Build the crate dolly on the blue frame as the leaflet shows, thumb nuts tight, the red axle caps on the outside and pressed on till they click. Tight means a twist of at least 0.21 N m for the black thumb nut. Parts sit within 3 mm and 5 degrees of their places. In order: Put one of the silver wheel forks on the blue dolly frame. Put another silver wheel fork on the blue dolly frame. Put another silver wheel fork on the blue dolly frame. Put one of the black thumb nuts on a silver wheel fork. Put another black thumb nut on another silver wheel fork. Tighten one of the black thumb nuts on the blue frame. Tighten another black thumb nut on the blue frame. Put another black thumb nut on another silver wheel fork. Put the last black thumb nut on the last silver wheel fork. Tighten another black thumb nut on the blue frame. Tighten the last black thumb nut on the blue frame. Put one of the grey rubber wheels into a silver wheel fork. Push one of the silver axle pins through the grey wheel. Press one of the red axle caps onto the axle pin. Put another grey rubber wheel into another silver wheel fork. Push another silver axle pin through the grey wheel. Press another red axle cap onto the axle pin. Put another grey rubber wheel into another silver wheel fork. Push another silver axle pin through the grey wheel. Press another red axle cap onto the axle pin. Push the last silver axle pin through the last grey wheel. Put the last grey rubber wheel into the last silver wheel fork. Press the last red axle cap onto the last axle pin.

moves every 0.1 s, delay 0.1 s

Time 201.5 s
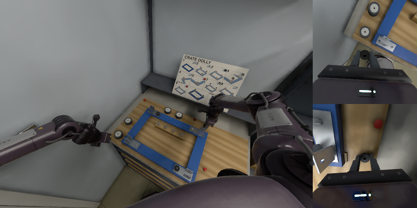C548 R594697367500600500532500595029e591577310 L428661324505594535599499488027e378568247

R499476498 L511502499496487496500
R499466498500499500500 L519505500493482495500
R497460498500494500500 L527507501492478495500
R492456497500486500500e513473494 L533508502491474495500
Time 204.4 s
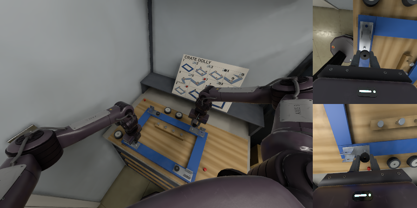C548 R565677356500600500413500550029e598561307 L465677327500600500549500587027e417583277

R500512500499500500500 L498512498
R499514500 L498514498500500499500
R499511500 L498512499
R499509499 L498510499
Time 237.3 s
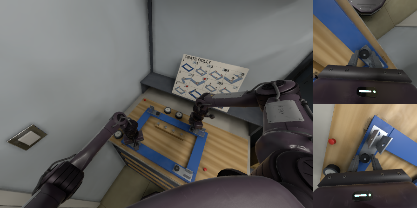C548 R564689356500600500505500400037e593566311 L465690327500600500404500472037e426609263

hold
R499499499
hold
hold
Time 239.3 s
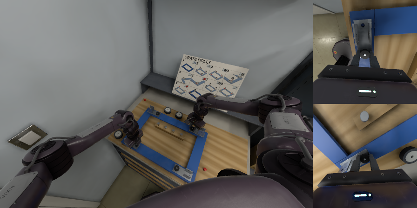C548 R564690356500600500453500588027e597576305 L465690327500600500570500572027e421593274

R501499499500554500500 L498500500501552500500
R501499499500554500500e499504499 L498500500501552500500
R501499499500554500500 L498500500501552500500
R501499498500553500500 L499500500501552500500
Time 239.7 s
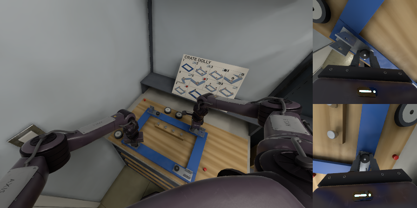C548 R564689357500600500533500594027e597579304 L465690327500600499600500500027e421587277

R501499498500553500500 L499500500501552500500
R501499498500554500500 L499500500501551500500
R501499498500554500500 L499500500501552500500
R501499498500553500500 L500500500501552500500
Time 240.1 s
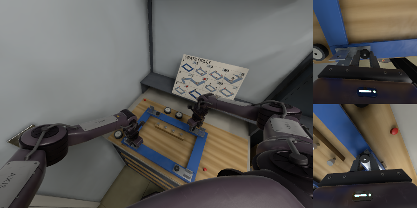C548 R564690356500600500591500541027e597582302 L465690327500600500571500429027e423581280

R501499498500554500500e498505499 L500500500501552500500
R500499498500554500500 L500500500500552500500
R500499498500550500500 L500500499500549500500
R500499498500531500500 L500500499500531499500
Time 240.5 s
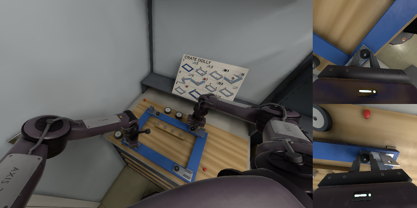C548 R564690357500600500593500462027e598584301 L465690327500600500500500400027e426574283

R500499498500512500500
L500500499500503500500
hold
R500499498500501500521 L500500499501501500521
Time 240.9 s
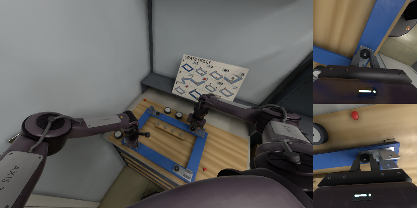C548 R564690356500600500584500446027e598585300 L465690327500600500482500402027e427572284

hold
hold
hold
hold
L500499498500500500500
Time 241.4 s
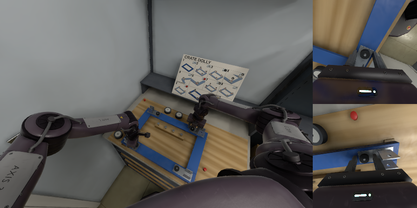C548 R564690356500600500584500446048e598585300 L465690327500600500482500402048e427572284

R498498498 L500498498
R499491498 L500492499
R500482499500499500500 L500485499
R500475500501496500500 L499483498
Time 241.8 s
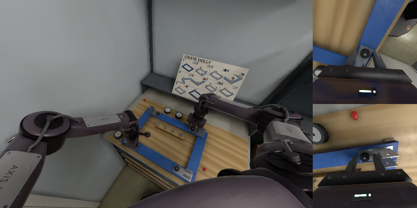C548 R564687356500600500584500446048e598585299 L465688327500600500482500402048e426571283

R498473500502491499500 L499485498
R497480503504481497500 L499488499
R496490506505473495500 L500491498
R495495509506469494500 L499494499
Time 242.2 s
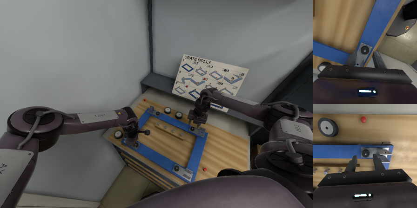C548 R564678358503600504594499465048e601580299 L465682327500600500482500402048e424567284

R493497511506468494500
R493498511505469492500e493498508
R492498512504469491500
R492498512504469491500
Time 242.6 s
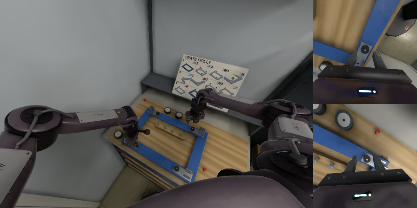C548 R561677363509599515599489512048e600579300 L465681327500600500482500402048e424566284

R492499512503470491500
R493498512503470490500
R493498513503470489500
R492499513503470487500
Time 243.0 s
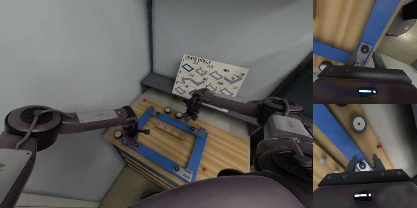C548 R558677369514596524580475554048e597579303 L465682327500600500482500402048e424566284

R492499512502470487500
R491498513501471486500
R493498513501471485500e487498511
R492499513501471485500e487497511
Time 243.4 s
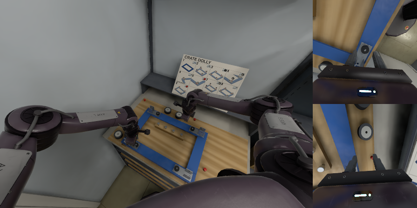C548 R554677375520592534542461582048e593579307 L465682327500600500482500402048e424566284

R493499513500472484500
R492498512500473484500
R492498512500473483500
R492499512499473482500
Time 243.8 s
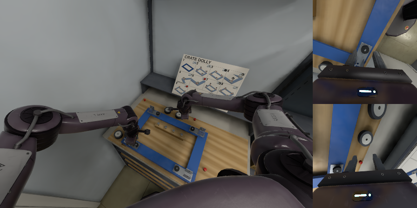C548 R551677382525587544494456590048e588578311 L465681327500600500482500402048e424566284

R492499513498473481500
R493499512498474481500
R493500511498475480500
R493502510498476479500e476498511
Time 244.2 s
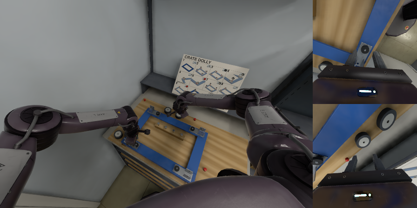C548 R548677388529580552447468579048e582577314 L465681327500600500482500402048e424566284

R493504509498476479500e474498511
R494506508497479481500
R496509505497482483500
R498512502499488489500
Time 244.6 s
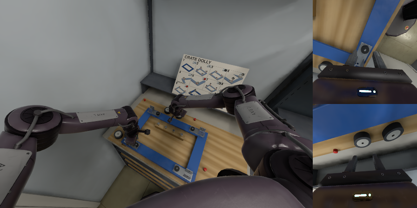C548 R546680392534573559418492556048e572577319 L465681327500600500482500402048e424566284

R500514499500494494500
R500509498
hold
R499499498500500500500
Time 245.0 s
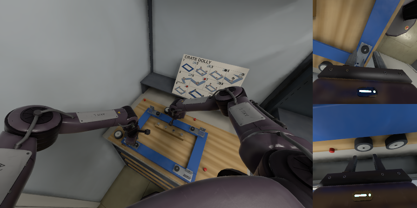C548 R546685393535571562413500549048e567579319 L465681327500600500482500402048e424566284

hold
R499499498500500500528
hold
hold
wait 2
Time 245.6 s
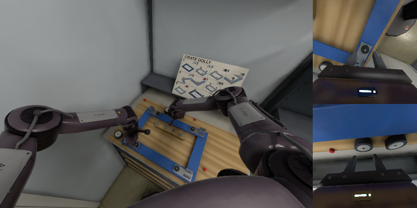C548 R546685393535571562413500549057e567579319 L465681327500600500482500402048e424566284

hold
R500499498
R500505499
R501511499
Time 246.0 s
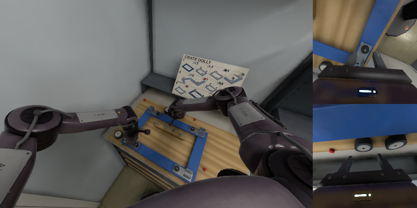C548 R546685393535571562413500549076e567579319 L465681327500600500482500402048e424566284

R500512498
R500511498
R500511498
R500509499
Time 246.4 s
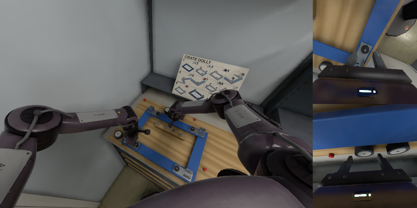C548 R546691393535571562413500549076e564583318 L465681327500600500482500402048e424566284

R499509499
R499507498
R500503498
hold
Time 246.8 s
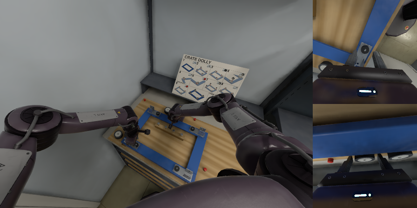C548 R546695393535571562413500549076e562586318 L465681327500600500482500402048e424566284

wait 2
R500499498500500500460
R499499499500500500460
R499498499500500500460
R499498498
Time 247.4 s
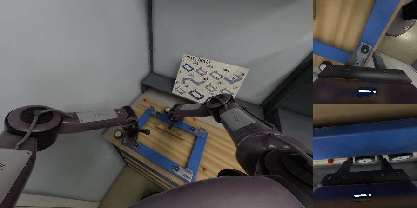C548 R546696393535571562413500549076e562587318 L465681327500600500482500402048e424566284

hold
R500499498500500500460
R500499499500500500460
R500499499500500500490
R500494499500500500490
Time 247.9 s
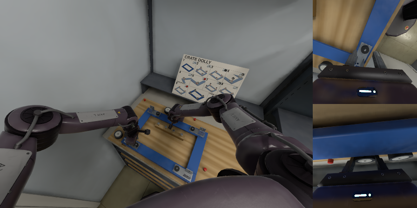C548 R546696393534571562413500549058e562587318 L465681327500600500482500402048e424566284

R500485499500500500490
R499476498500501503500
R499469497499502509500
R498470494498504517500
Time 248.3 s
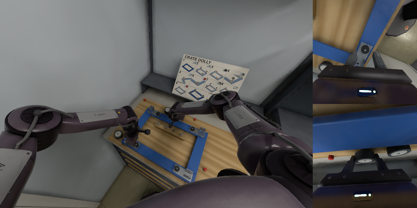C548 R546691392533572561413499549058e566582318 L465681327500600500482500402048e424566283

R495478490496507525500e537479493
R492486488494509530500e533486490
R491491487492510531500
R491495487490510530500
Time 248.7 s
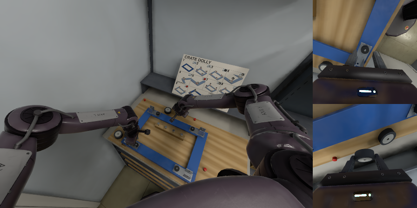C548 R544681390512583555423473558060e582573315 L465681327500600500482500402048e424566284

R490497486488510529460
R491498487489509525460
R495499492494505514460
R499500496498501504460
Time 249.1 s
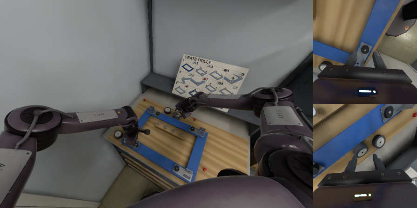C548 R540680384483589541449456574048e593572309 L465681327500600500482500402048e424566284

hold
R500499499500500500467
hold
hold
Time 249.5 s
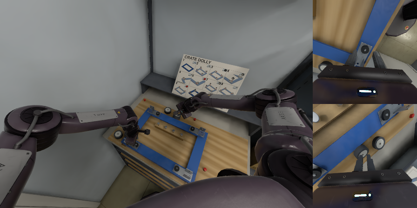C548 R540680384480589540451456575004e593573309 L465681327500600500482500402048e424566284

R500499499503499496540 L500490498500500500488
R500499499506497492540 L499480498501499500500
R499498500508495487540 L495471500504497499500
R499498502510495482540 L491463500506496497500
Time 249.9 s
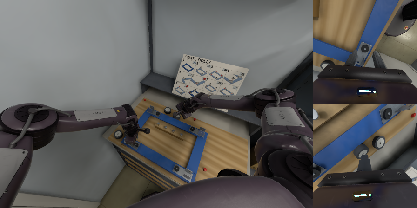C548 R540680384484589543447455572000e593573309 L465677327500600501483501402048e422563283

R499498503512494477540 L486456500508494496500
R500499504513493473540 L483453501510492496500
R501499504512493471540 L481451502510492495500
R501499504510494471540e461510516 L481451502510492494500
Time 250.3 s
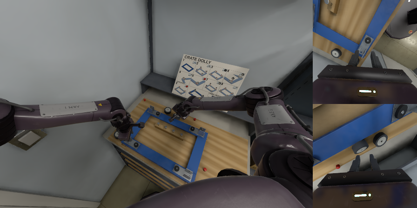C548 R540680386508582557427465559036e586574313 L460659328504599513492514401036e407551278

R501500503508496473500 L481451502511492494500
R501500503506497477500 L481452502510492494500
R501502500504498482500 L483456502509492494500
R500504499503499488500 L485462501509493494500
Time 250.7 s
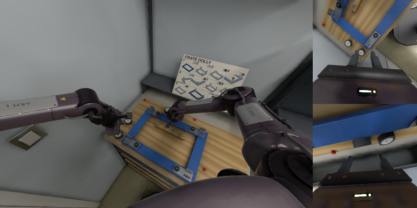C548 R541680388533566568414491550076e572579318 L452637329510595530506529405036e392541264

R500503499502500494500 L490473500507495495500
L494484500505496497500
L498493500
hold
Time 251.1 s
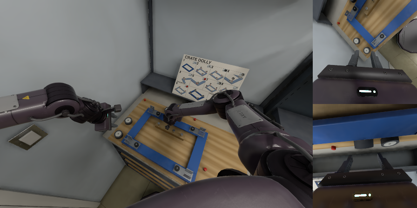C548 R541681389540559570413500549076e567583319 L447625330514590541516539409036e385539255

R500499499 L501499499500500500500
hold
R500500498
R500505499499500500500
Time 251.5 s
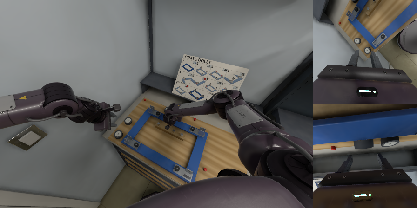C548 R541682388540559570413500549076e566582319 L447625330514590542517539410036e384539254

R500512499
R499514499499500500500
R500513499499499501500
R500511499499499501500 L500500499
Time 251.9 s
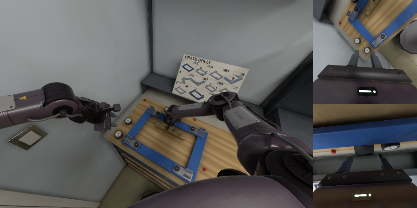C548 R541686389540560569413500550076e564585318 L447625330514590542517539410036e384539254

R501511498
R500510498
R500508499
R499504499
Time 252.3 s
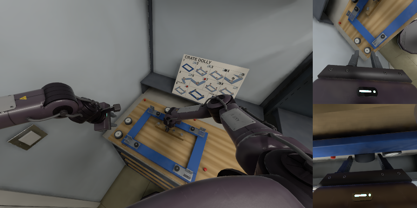C548 R541692389539561569413500549076e562588317 L447625330514590542517539410036e384539254

R500501498
hold
hold
hold
hold
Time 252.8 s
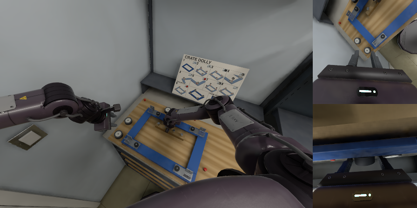C548 R541693389539561569413500549076e561589317 L447625330514590542517539410036e384539254

hold
R501499499
hold
hold
R500499499
hold
R500499499500500500460
R500499499500500500460
R500499499500500500460
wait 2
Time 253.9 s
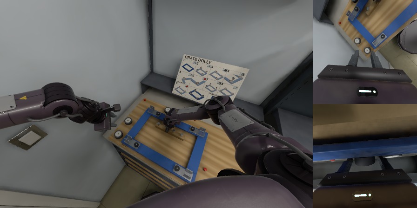C548 R541693389539562569413500549075e561589317 L447625330514590542517539410036e384539254

R500498498500500500460
R500498498500500500490
R500498499500500500490
R500494499500500500490
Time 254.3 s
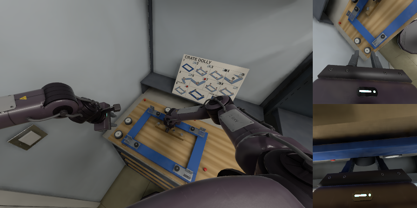C548 R541693389539562569413500549059e561588317 L447625330514590542517539410036e384539254

R500485499
R501474498501498501500
R502464496502495504500
R505457493502492506500
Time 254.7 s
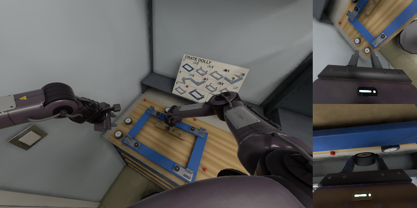C548 R542685388536562570412499547059e566584318 L447625330514590542517539410036e384539254

R507452489502490508500
R508451485502489509500e551458486
R508450484502488509500e557468472
R507450484503488509500e559480460
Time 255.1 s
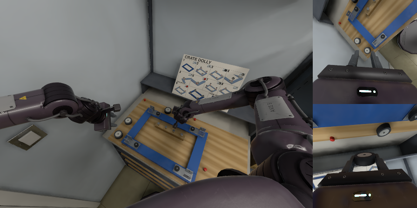C548 R544665383517563576406486533059e586566315 L447625330514590542517539410036e384539254

R507449485503488509500e555489451
R506448485503488509500e548494446
R507447486504488509500
R507450487504488509500
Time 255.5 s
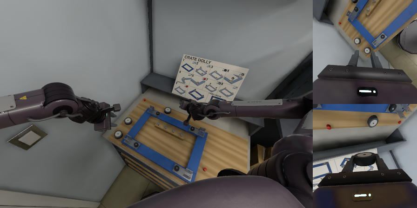C548 R547642377495561579405472515059e610560294 L447625330514590542517539410036e384539254

R506454487503488509500
R504465489503490507500
R502478493502492506500
R500488497501495504500
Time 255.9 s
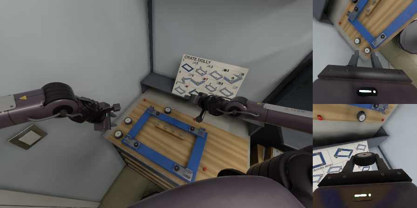C548 R549625373475555579408461499059e622558272 L447625331514590542517539410036e384539255

R500495499
hold
hold
hold
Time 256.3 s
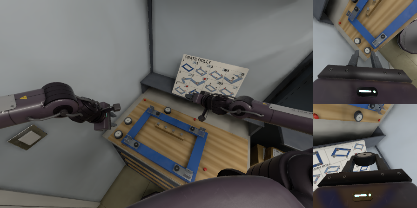C548 R550624372471555579409459496059e623558268 L447625331514590542517539410036e384539254

hold
hold
R499499498
R499499498
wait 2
R499500498 L499501498
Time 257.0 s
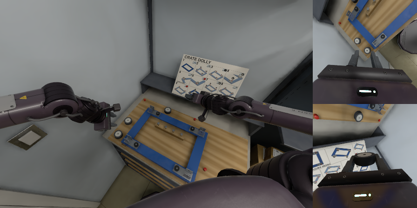C548 R550624372471555579409459496059e623558268 L447625331514590542517539410036e384539254

R499505498e499505503 L499505498e501504501
R500511498e499513503 L499512498e501511501
R500517499e499518502 L500518499e501518501
R499522499e499521504 L500523499e500523501
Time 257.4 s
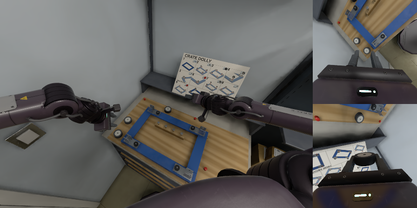C548 R550624372472555579409459496059e623557268 L447625331514590542517539410036e384537255

R499525499e499522505 L499525499e500525501
R500524498e499522504 L499524498e500524501
R499522498e499522503 L499522498e500523501
R499518498e499521502 L499519498e500520501
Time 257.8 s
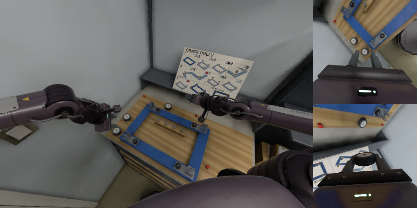C548 R550625372471555579409459496059e622557269 L447626330514590542517539410036e384538255

R500515498e499518503 L499517498e501518501
R500518498e499518503 L499519499e501520501
R499522498e499522503 L500521499e501522501
R499520500e499523503 L500521499e500522501
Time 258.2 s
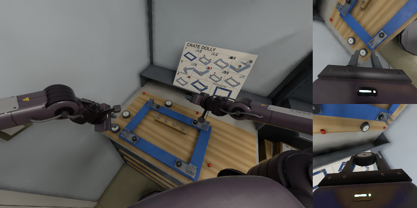C548 R550625372471555579409459496059e622557269 L446626331514590542517539410036e384538255

R499519499e499520503 L499519499e500521501
R500517498e499518502 L499518498e500519500
R500517498e500520502 L499518498e500519500
R499516498e500521501 L499516498e500519500
